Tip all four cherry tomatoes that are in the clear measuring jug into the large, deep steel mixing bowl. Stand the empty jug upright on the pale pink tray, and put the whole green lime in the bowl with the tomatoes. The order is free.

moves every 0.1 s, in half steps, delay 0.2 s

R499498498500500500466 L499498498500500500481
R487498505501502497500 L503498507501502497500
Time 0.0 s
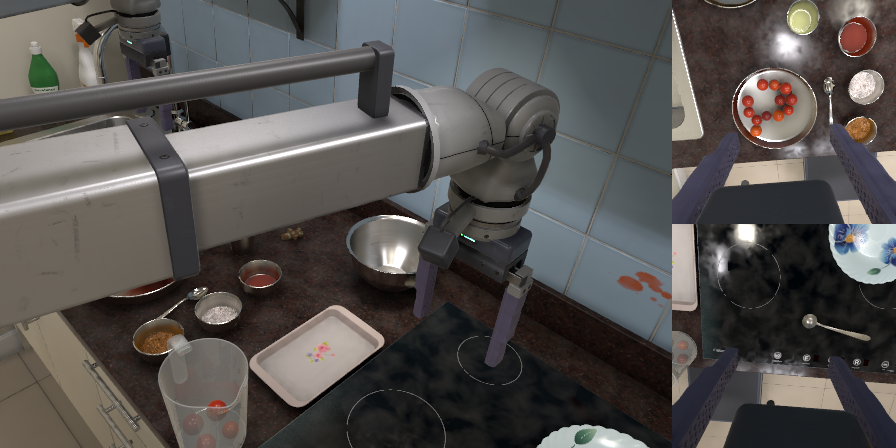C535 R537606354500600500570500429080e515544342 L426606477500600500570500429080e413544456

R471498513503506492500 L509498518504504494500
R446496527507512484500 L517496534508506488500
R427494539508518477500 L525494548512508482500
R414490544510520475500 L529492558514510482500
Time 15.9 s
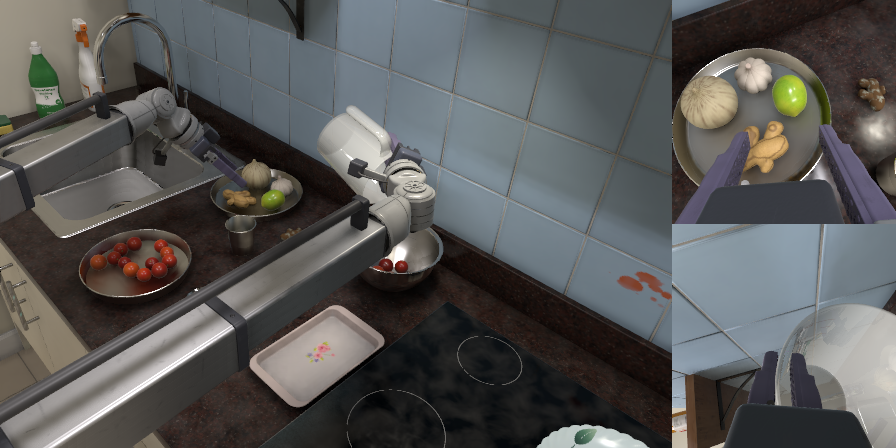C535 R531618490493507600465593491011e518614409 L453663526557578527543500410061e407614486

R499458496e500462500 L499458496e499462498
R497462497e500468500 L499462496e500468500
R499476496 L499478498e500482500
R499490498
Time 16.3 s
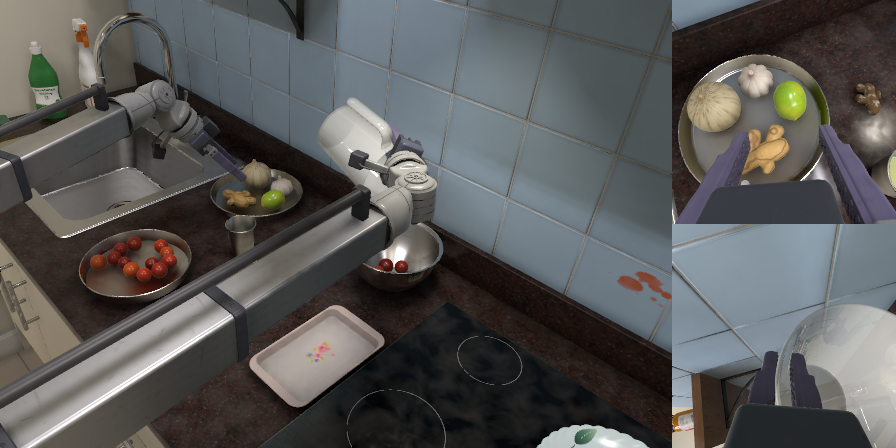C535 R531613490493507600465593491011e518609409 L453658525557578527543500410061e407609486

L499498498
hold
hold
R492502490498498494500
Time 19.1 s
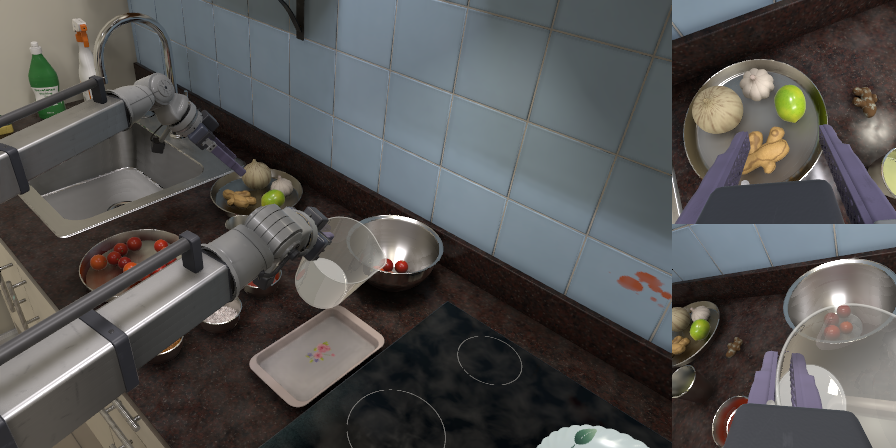C535 R502642446528556578575539446011e470606377 L453655525557578527543500410061e407606486

R475524452471494475500
R475526452468494478500
R477526451467496481500
R483520462473498487500
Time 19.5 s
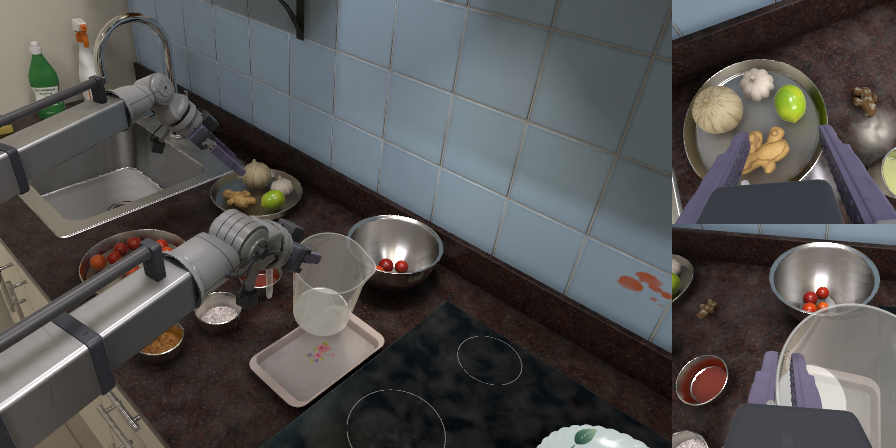C535 R497647435537565566582510444011e460606373 L453655525557578527543500410061e407606486

R488514475482498492500
R495506487
R498500494
hold
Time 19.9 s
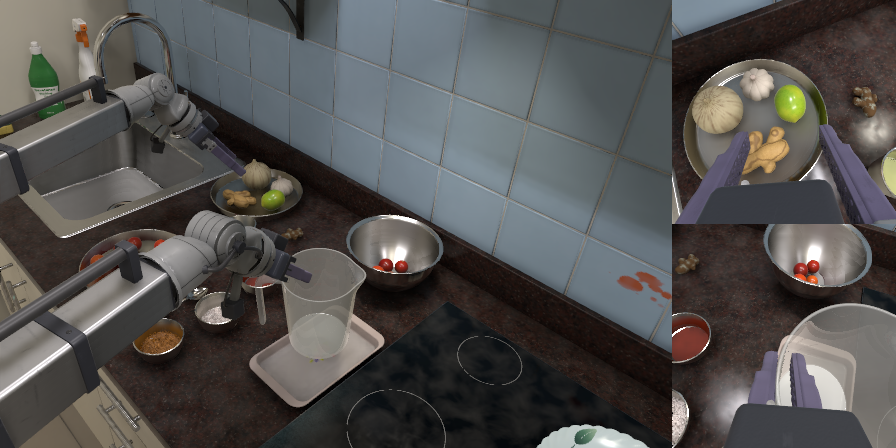C535 R494651429542571556583494445011e454606372 L453655525557578527543500410061e407606486

hold
R499498498
L499498498
R499508498e498512501 L499508498e500512500
R499524498e498528501 L499524498e500528500
R499540498e500542500 L499540498e501542502
R499546498e500546500 L499546498e501546502
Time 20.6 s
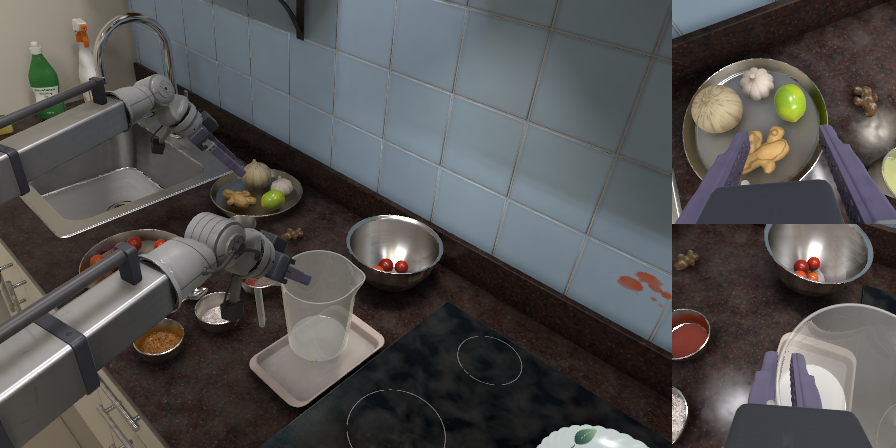C535 R493653428542572556583494445011e454607372 L453657525557578527543500410061e407607486

R499542498e500544500 L499540498e500544500
R499528498e500530500 L499526498e500530500
hold
hold
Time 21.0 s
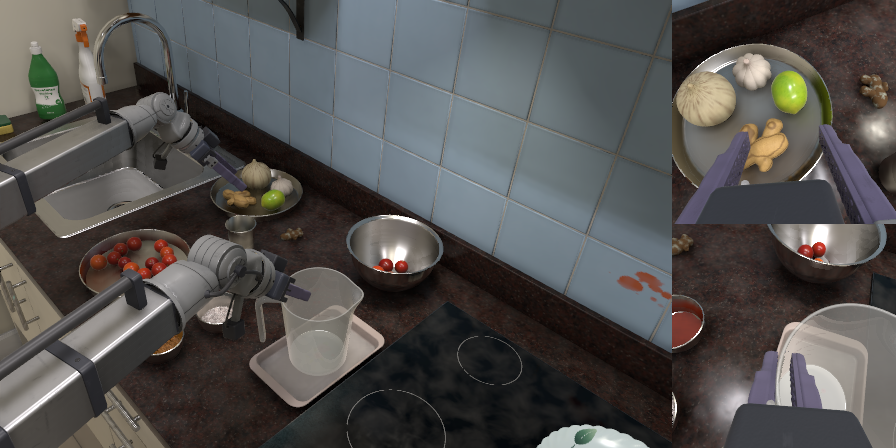C535 R493662428542572556583494445011e454616372 L453666525557578527543500410061e407616486

R504496499503500501500
hold
hold
R502496499503500501535 L510498503500502500500
L519496505501502497500
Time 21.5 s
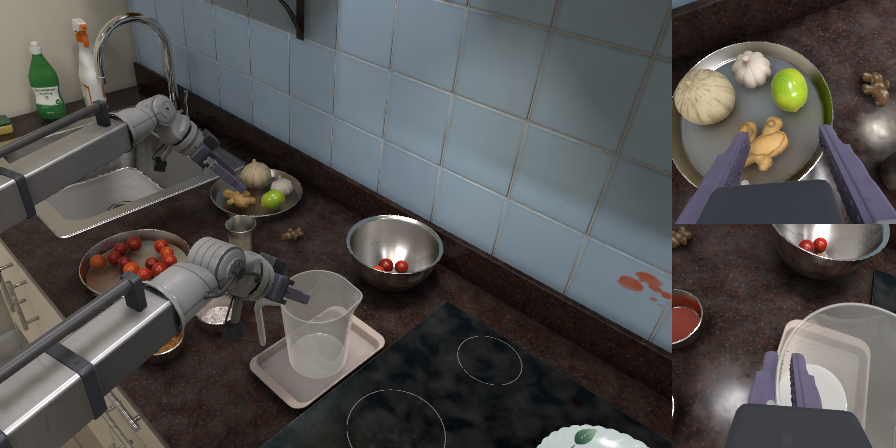C535 R493663428542572555583492445011e454617373 L453666525557578527543500410061e407617486

L531494509501504497500
R502496499504500500500 L537492512503504497500
R503486503507500497500 L539492513502504495500
R499478503512500493500 L539488511502504495500
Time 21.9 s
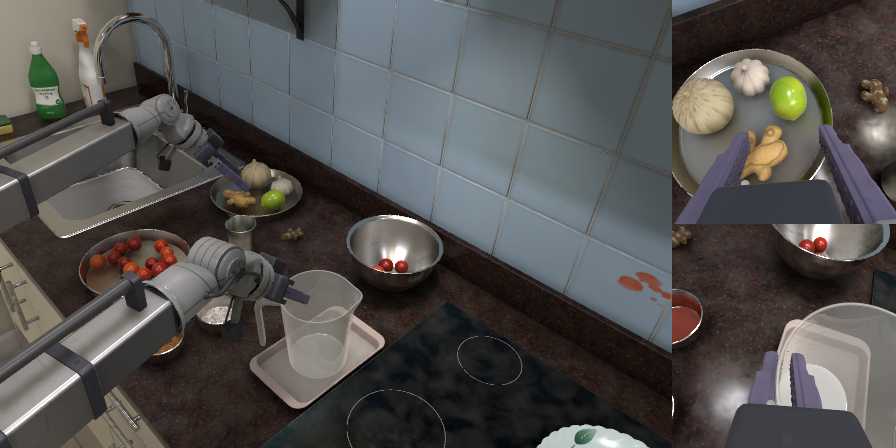C535 R493663428542573554583492445014e454617373 L456666526558577526541500409061e409617487

R493462498519500488500 L539488511502506495500
R487448488527500485500 L539488513502506495500
R480438469530500482500 L539488513502506495500
R473438453528502483500 L539488511
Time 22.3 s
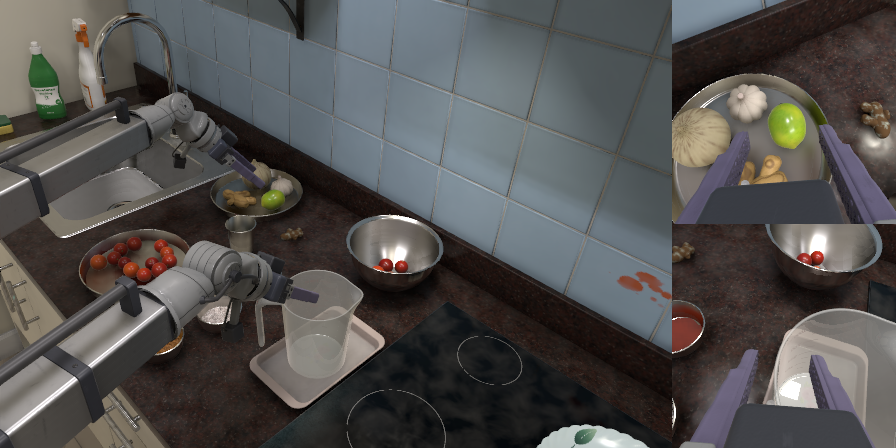C535 R493659429545566560583493445046e452618370 L464665529562574525538500408061e414618491

R471444432525502486500 L531490507501504497500
R472458416521500492500 L519492505501502497500
R478486405509500501500
R484510410499502509500 L504496499
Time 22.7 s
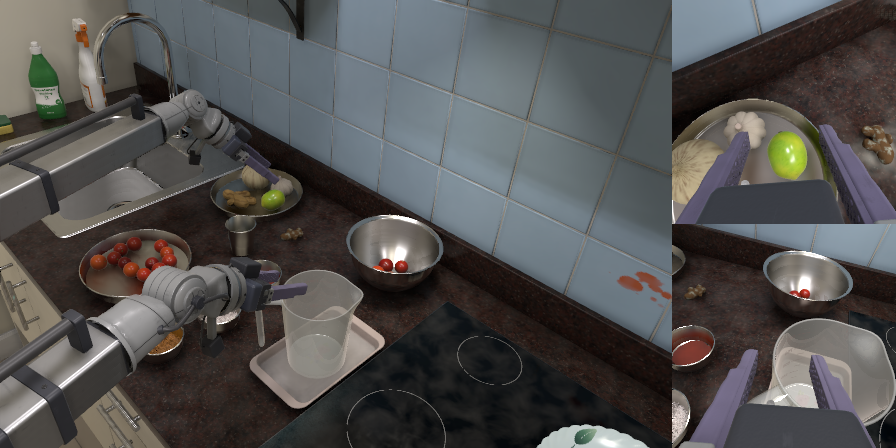C535 R488648420552549570582495443046e443617355 L472663532565573524535500406061e420617494

R492524430494502513500
R498526456492500512500
R501516480
R501506491497500503500
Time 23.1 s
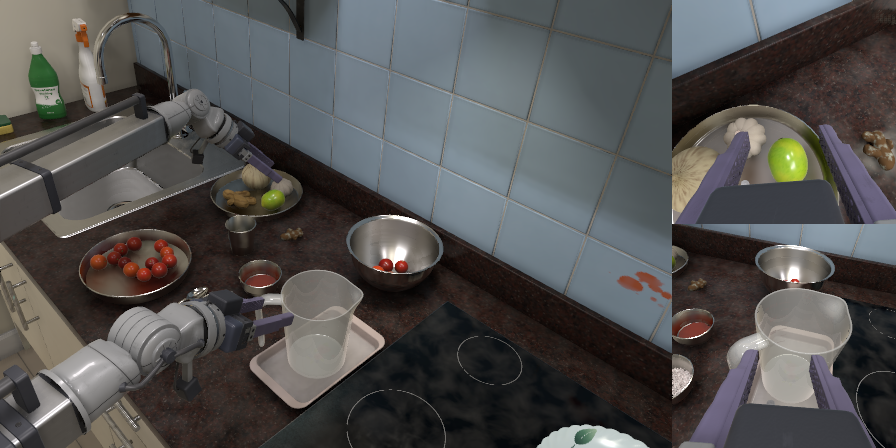C535 R484648403550549571582499442046e439617338 L473663532565572524535500406061e421617495

hold
R499500498
hold
hold
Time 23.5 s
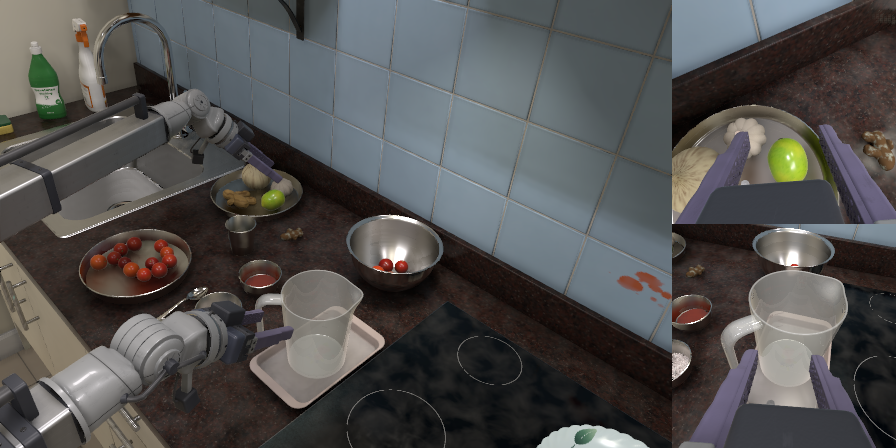C535 R485651400548553570582500443046e440617336 L473663532565572524535500406061e421617495

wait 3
R500502500 L499500498
R500514500e500518500 L499512498e497518499
R499532498e500532500 L497530499e498532501
R499546498e500544500 L499548498e501544502
R499556498e503548503 L499556498e505548502
R499554498e503546503 L502554499e505546502
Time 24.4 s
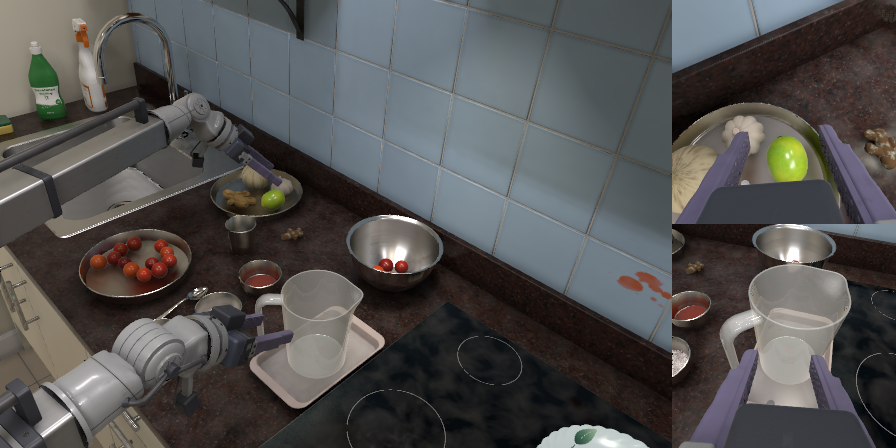C535 R484654401548553569582500443046e440620337 L473666532565572524535500406061e421620495

R501552497e503546501 L500552500e503546503
R499550498e503548501 L499550498e501548502
R500542500e499546498 L499542498e495546498
R500526500e499534496 L499526498e493534498
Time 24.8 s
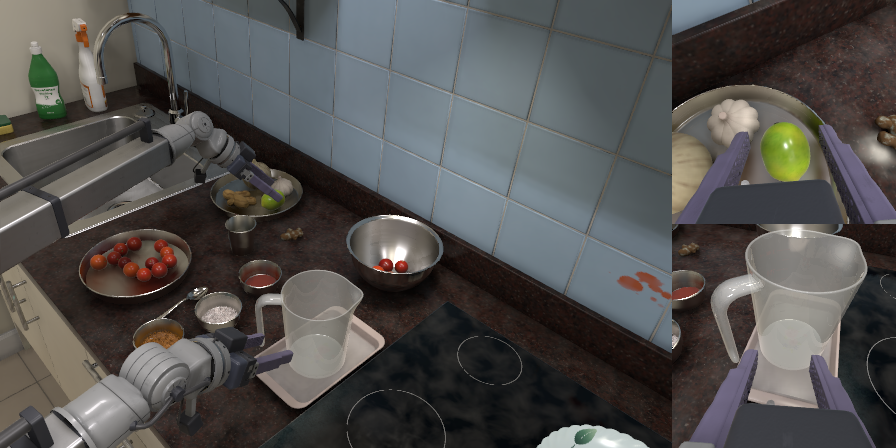C535 R484665400548554569582500443046e440631337 L473677532564573524535500406061e421631495

hold
hold
hold
hold
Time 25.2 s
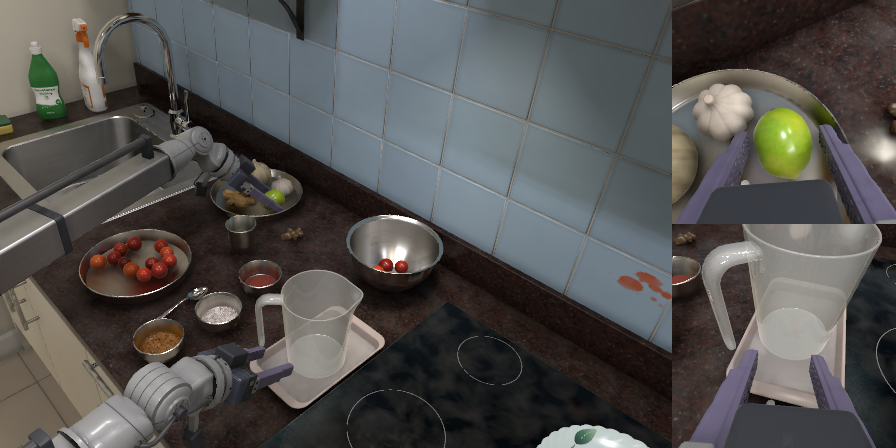C535 R485671401548553570582500443046e440638337 L473683532565572524535500406061e421638495

R499498498
L500496500500500500483
hold
hold
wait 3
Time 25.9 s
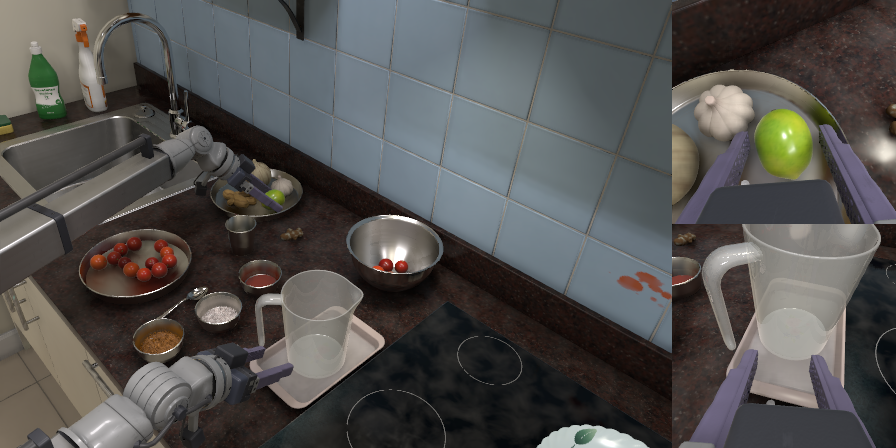C535 R484671400548553570582500443046e439637337 L473683532565572524535500406061e420637495

hold
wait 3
R499494498 L499494498
R499482498e500486500 L499482498e500486500
R499468498e500470500 L499466498e500470500
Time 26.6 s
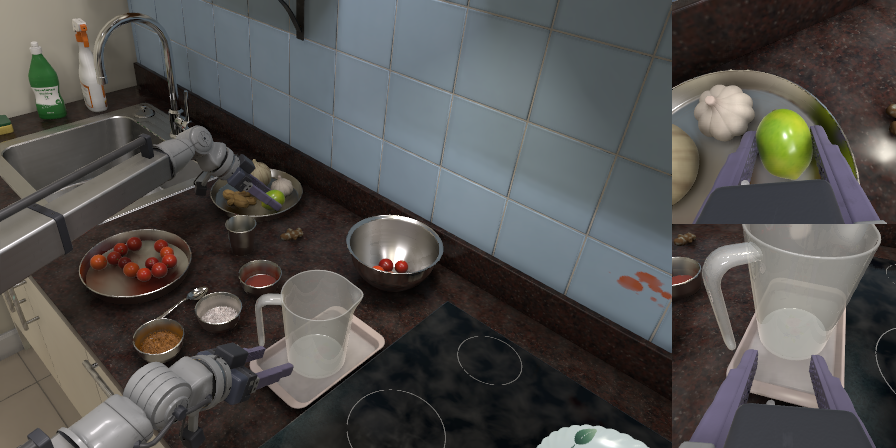C535 R484671400548553570582500443046e439637337 L473683532565572524535500406045e420637495

R499452498e499458498 L499450498e497458499
R500442500e499454496 L499440498e495454498
R500434500e498452494 L499434498e492452497
R499438498e499454496 L499438498e495454498
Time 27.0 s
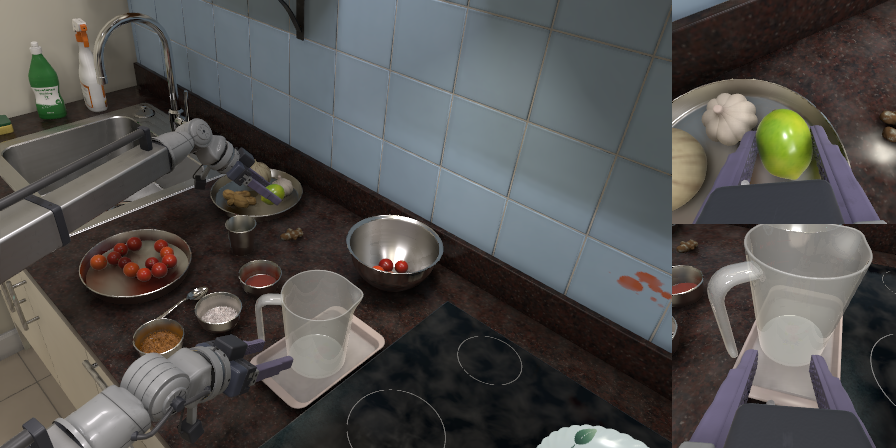C535 R484667400548553570582500443046e439632336 L473679532565572524535500406045e420632495

R499444498e499454498 L500442500e497454499
R501446497e500454500 L500442500e500454500
R502446499e500454500 L500444500e500454500
R499448498e500454500 L499446498e500454500
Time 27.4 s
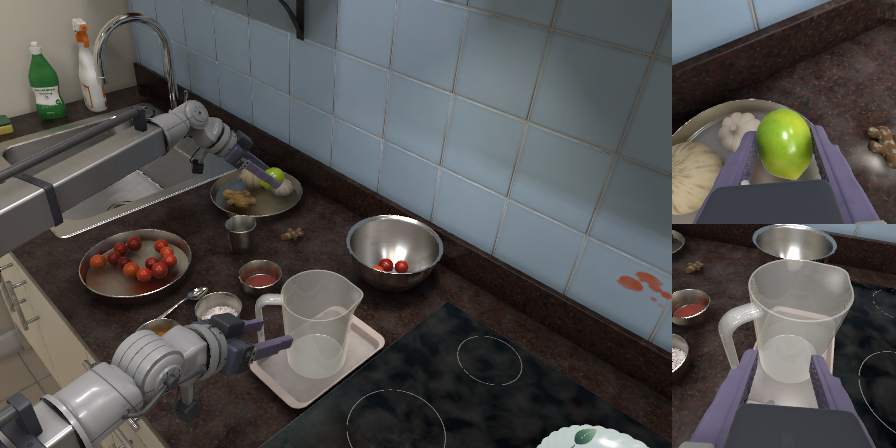C535 R484654400549551570582500443046e439622336 L473666532567570524535500406045e420622494

R499456498e501454502 L499454498e504454500
R499470498e503466503 L501468497e505466502
hold
hold
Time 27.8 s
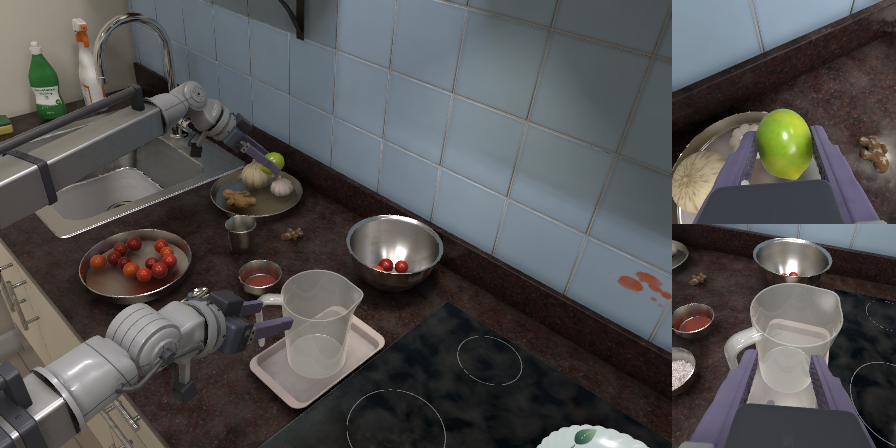C535 R484646400549552570582500443046e439612336 L473658532566571524535500406045e420612495

hold
hold
L518496480502498499500
L539496461502496499500
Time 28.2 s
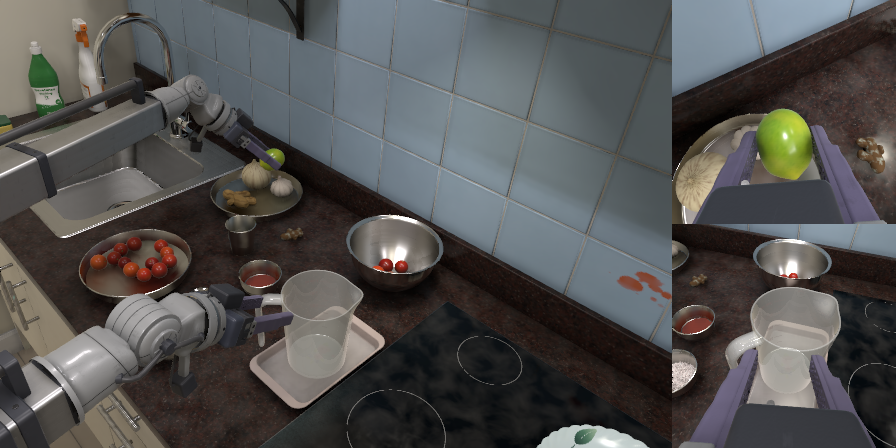C535 R485644400548553569582500443046e440610337 L473655532565572524535500406045e421610495

L563494441499494498500
L573494433499492498500
L581494426501492497500
L578496425502492499500
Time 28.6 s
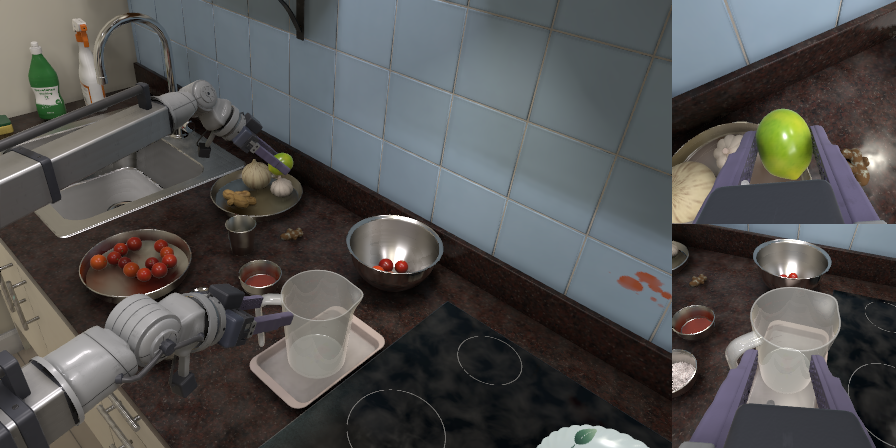C535 R485644400549553569582500443046e439610337 L478655527565572525536500407045e427610488

L578496425502492499500
L579496427500492500500
L579498427500492500500
L579500427500492500500
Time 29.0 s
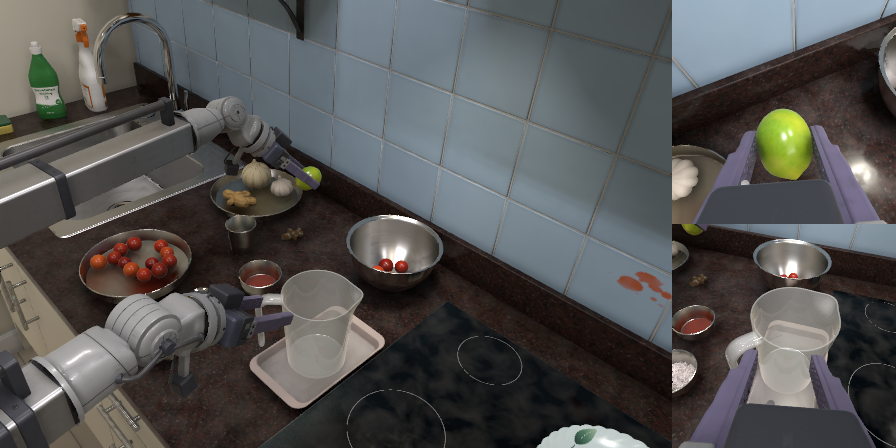C535 R484644400548553570582500443046e439610337 L497655510564571530542500409045e441610472

L578500425498492501500
L579502427497492503500
L579506427498492505500
L578508425496492506500
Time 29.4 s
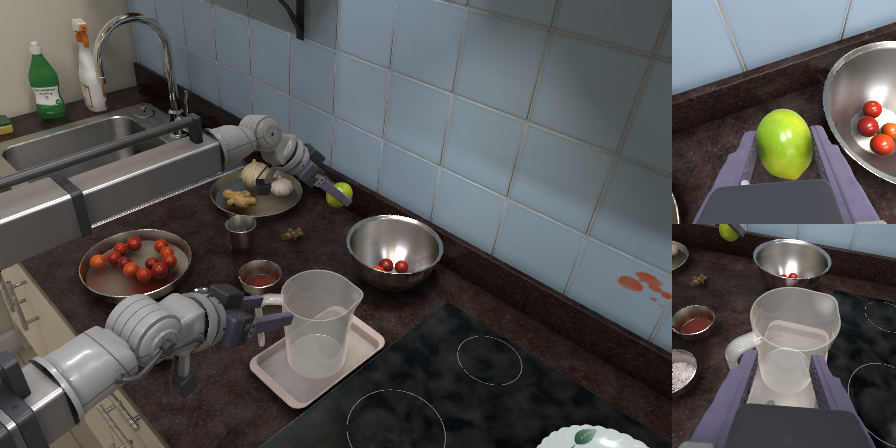C535 R485644400548553569582500443046e439610337 L513655495562571533548500412045e457610457

L576512425495492508500
L571514430495492508500
L556510444495494508500
L537508462496496506500
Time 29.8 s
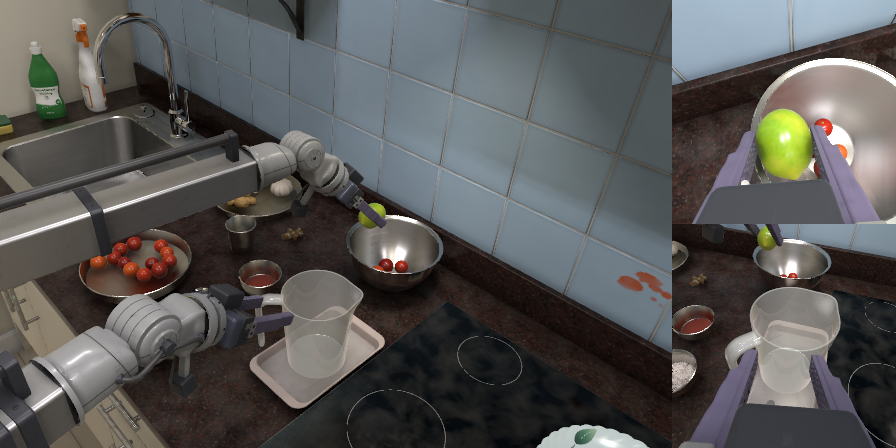C535 R485644400548553569582500443046e439610337 L527657482557574535552499415045e474610443

L519502482
L506500493
L499498498500500500500
hold
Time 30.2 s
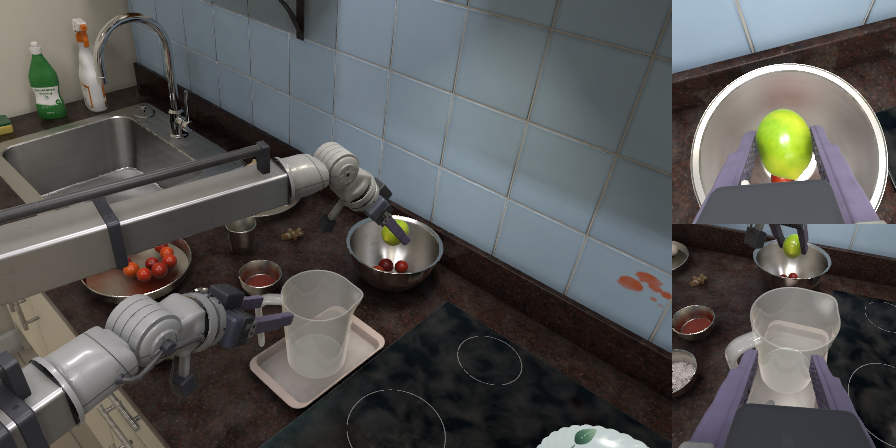C535 R485644400548553570582500443046e439610337 L538659471551579534556500417045e485610436

hold
R500502500 L497502499
R498514501e500518500 L497514499e499518498
R497532499e500534500 L497532499e502534499
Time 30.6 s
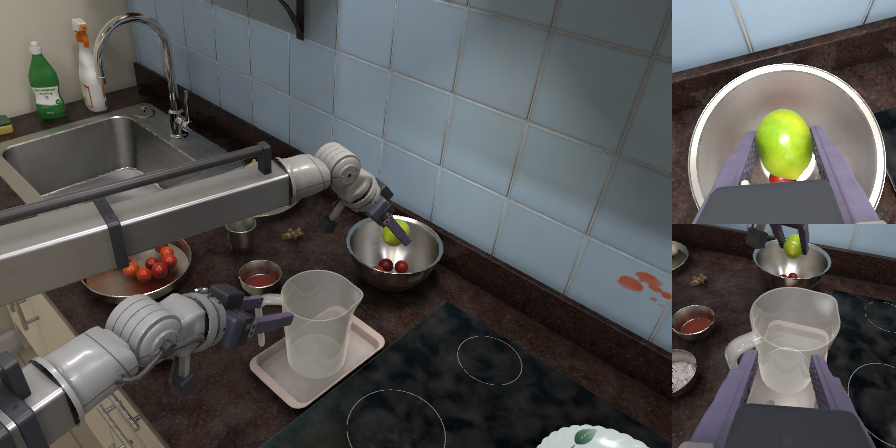C535 R485644400548553570582500443046e439610337 L538660471551579534556500417045e485610436

R497548499e500544500 L500548500e504544500
R499554498e503548501 L500554500e505548502
R500552500e503548501 L500552500e505548502
R500544500e499548498 L499544498e499548498
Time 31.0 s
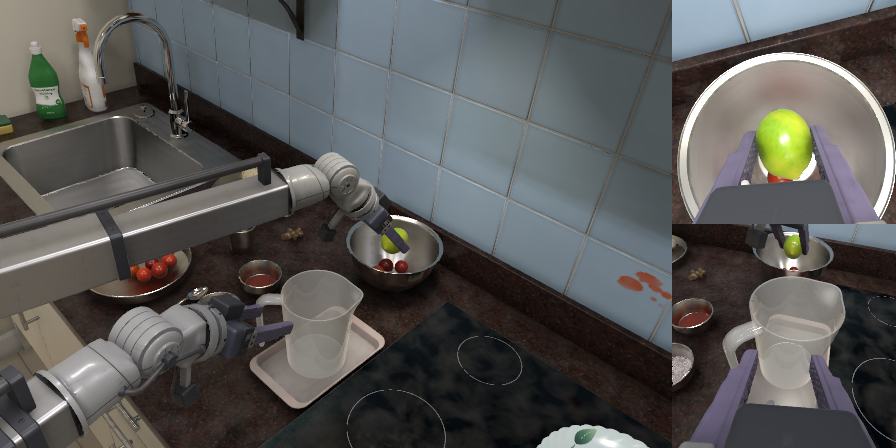C535 R484650400548553569582500443046e439616337 L538666471551579534556500417045e485616436

R500526500e499534498 L499528498e497534497
hold
hold
R497496499
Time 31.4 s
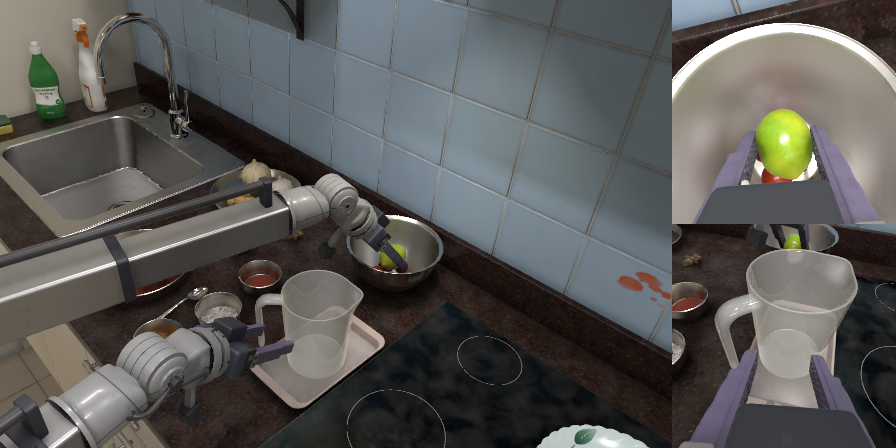C535 R485659401548553570582500443046e440625337 L538675471551579534556500417045e485625436

hold
hold
L498498501500500500515
hold
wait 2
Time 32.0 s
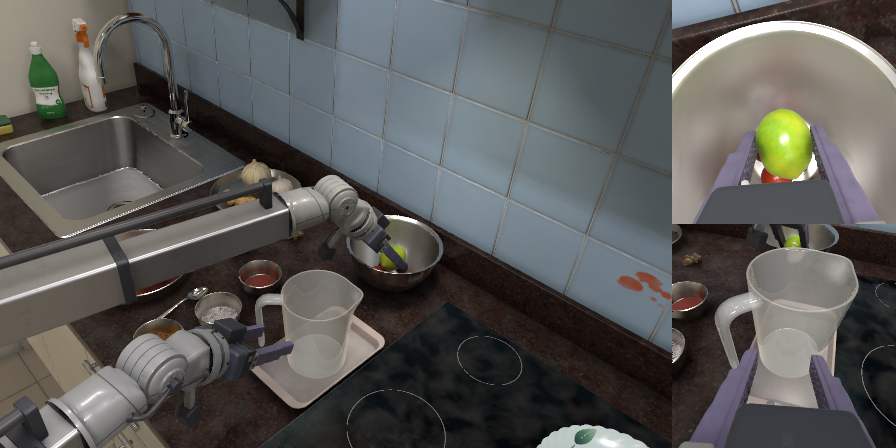C535 R485659400548553570582500443046e439625337 L538675471551579534556500417045e485625436

hold
hold
hold
hold
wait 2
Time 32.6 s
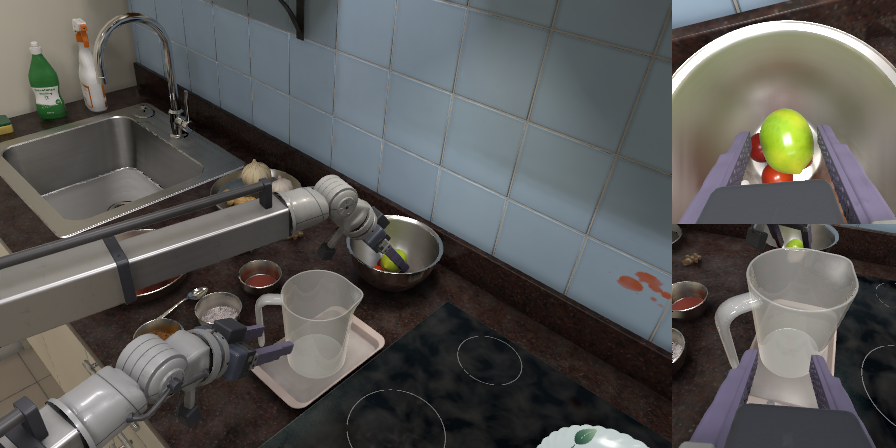C535 R485659400548553570582500443046e439625337 L538675471551579534556500417058e485625436

L499496498
R499490498e499494498 L499490498e499494498
R499478498e499480498 L499478498e501480497
R499462498e500466500 L499462498e499466498
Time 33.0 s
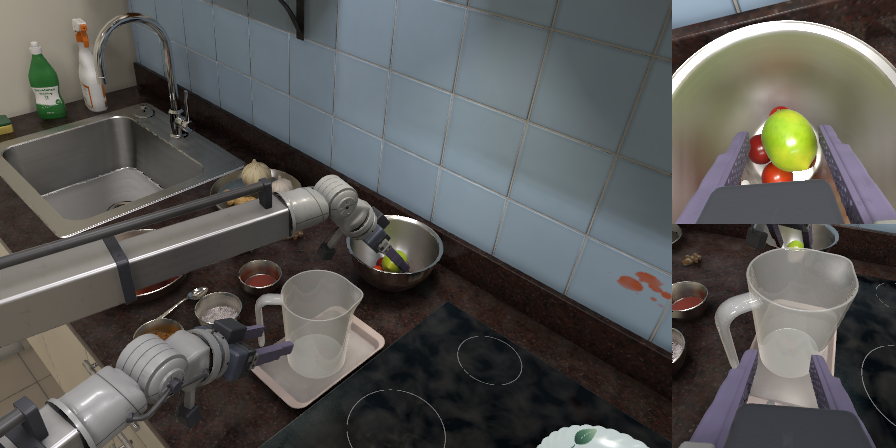C535 R485659400548553570582500443046e439625337 L538675471551579534556500417060e485625436

R497448499e499456498 L499448498e497456497
R498436501e496452495 L498436501e493452494
R500438500e499452496 L498438501e494452496
R500444500e499454498 L498442501e497454497
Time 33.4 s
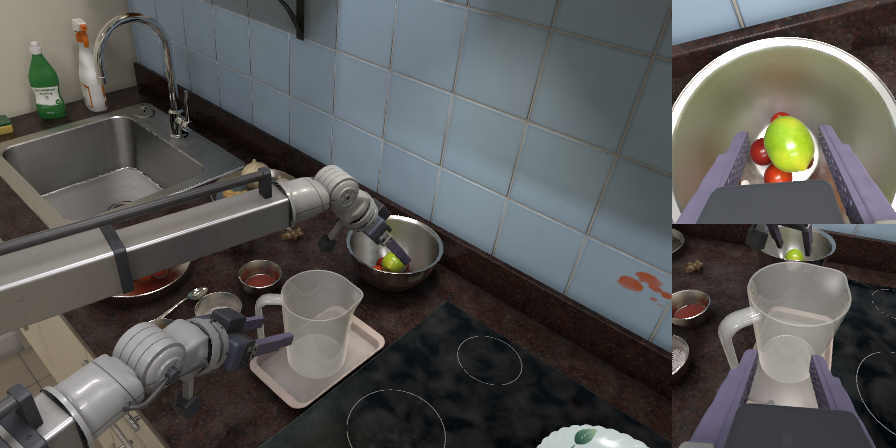C535 R485652400549553570582500443046e439619336 L538669471552578534556500417060e485619435

R499446498e499454498 L500444500e499454498
R497444499e499454498 L499442498e499454498
R497444499e499452498 L499444498e499452498
R500446500e500454500 L499444498e499454498
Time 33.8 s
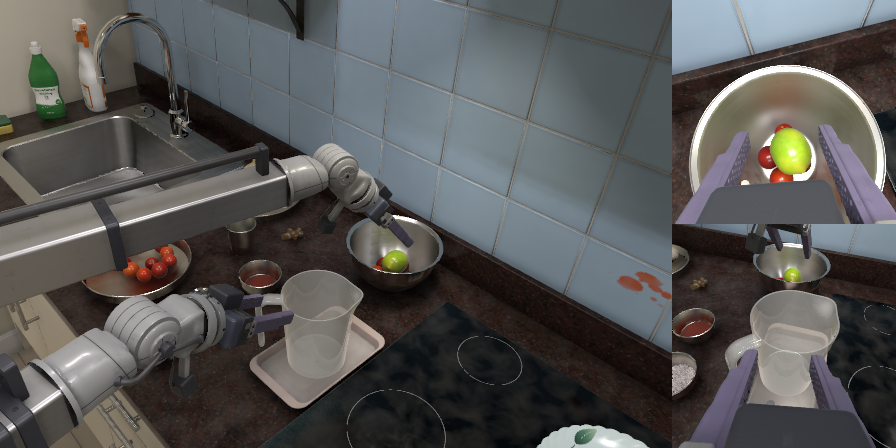C535 R485642400549552570582500443046e439609336 L538658471552578535556500417060e484609435

R500454500e503454501 L500452500e503454501
R500466500e503462503 L498464501e505462502
R497482499 L498480501
hold
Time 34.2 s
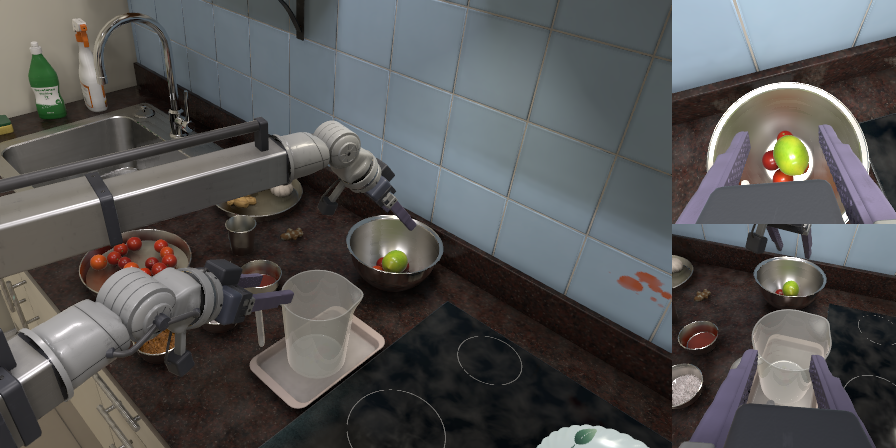C535 R485633400549552570582500443046e439599336 L538649471552578535556500417060e485599435

hold
L499498498
hold
hold
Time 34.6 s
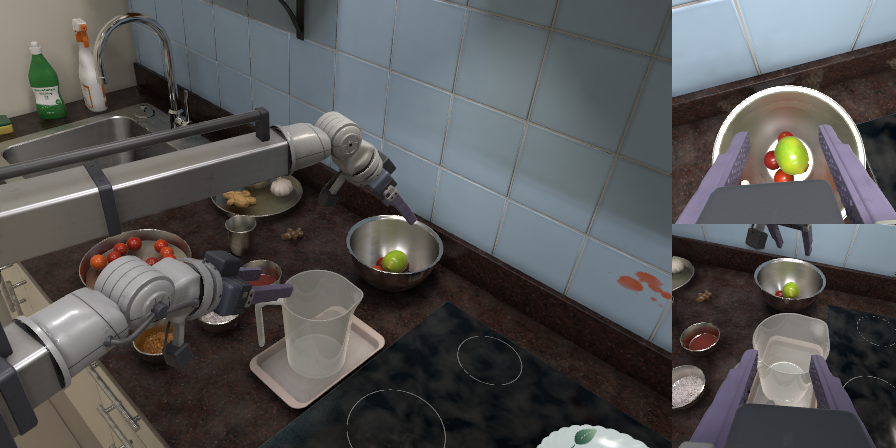C535 R484630400549553570582500443046e439597336 L538646471552578534556500417060e485597436

hold
hold
hold
hold
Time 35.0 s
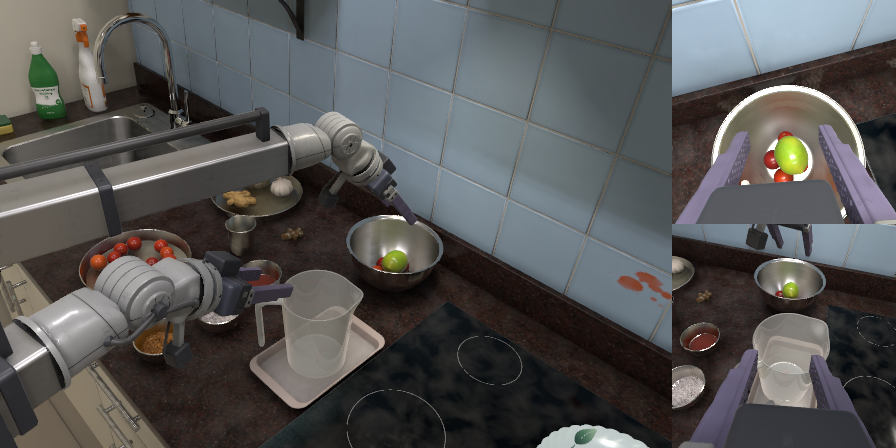C535 R484630400549553570582500443046e439597336 L538646471551579534556500417060e485597436

hold
hold
hold
hold
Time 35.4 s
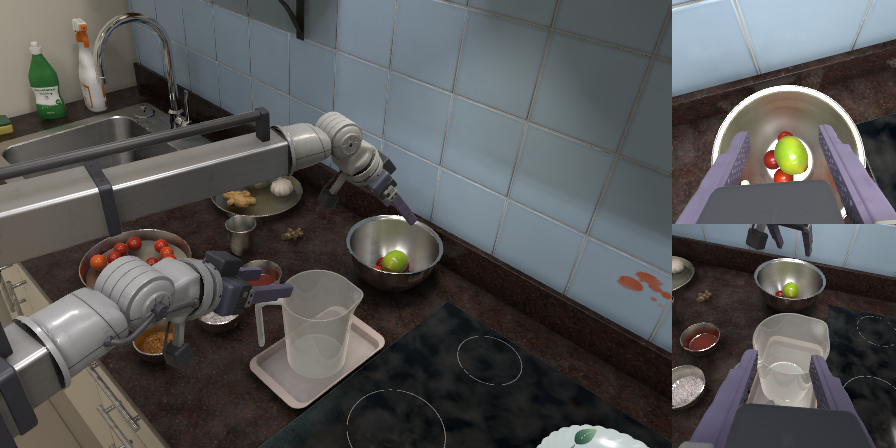C535 R484630400549553570582500443046e439597336 L538646471551579534556500417060e485597436

done
